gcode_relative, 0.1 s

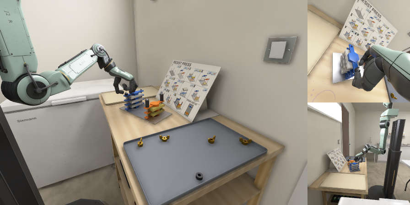R 440 198 109, 0 0 -100, 97 -26 0, 14, tips 22 33 129, 23 79 131, 8 52 88, -13 48 78. Base. Camera 247 -593 373, 39 84 -37, 90 -42 -2

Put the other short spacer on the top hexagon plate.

G91 G1 X0.1 Y0.1 Z2.9 A0.0 B0.0 C0.0 S13.6
